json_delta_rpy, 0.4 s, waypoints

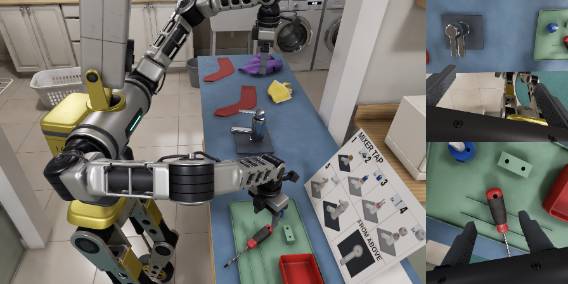R 502 -39 117, 4 5 -100, 77 -64 0, 60. L 444 311 454, 0 0 -100, 0 -100 0, 110. Base. Camera 456 -670 882, -14 77 -62, 98 18 0

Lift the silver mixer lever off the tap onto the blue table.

{"right": {"position": {"x": -23.4, "y": -27.3, "z": -63.0}, "rotation": {"roll": 0.3, "pitch": -0.1, "yaw": 0.2}}, "left": {"position": {"x": 0.0, "y": -0.2, "z": 0.0}}}
